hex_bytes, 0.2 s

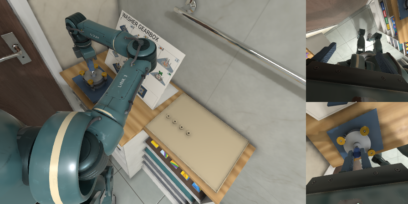R -248 553 572, 0 100 0, 57 0 -82, 20. L -593 226 286, 0 100 0, 100 0 2, 110. Base. Camera 679, 6 82 57, 100 -8 0

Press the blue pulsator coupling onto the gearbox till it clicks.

80780784D800800800E8A800800800800800800000800800800
